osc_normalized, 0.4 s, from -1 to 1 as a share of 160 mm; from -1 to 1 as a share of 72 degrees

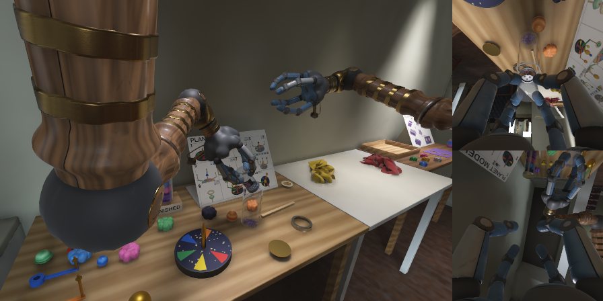R 629 -184 454, 17 95 -26, -78 29 56, 59, tips 0 -39 179, 39 0 179, 0 39 179, -39 0 179. L 546 -27 212, -6 -58 -81, 75 51 -43, 36, tips 0 29 179, 29 0 178, 0 -27 178, -27 0 178. Base. Camera -36 247 516, 89 -32 -33, -33 -94 4

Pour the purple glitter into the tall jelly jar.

[0.003, 0.002, -0.001, 0.000, 0.000, 0.000, 0.40, 0.000, 0.000, 0.000, 0.000, 0.000, 0.000, 0.000, 0.000, 0.000, 0.000, 0.000, 0.000, 0.020, 0.168, -0.118, -0.399, 0.033, -0.002, 0.78, 0.000, 0.006, 0.000, 0.000, 0.000, 0.000, 0.000, 0.000, 0.000, 0.000, 0.000, 0.000, 0.000, 0.000, 0.000]
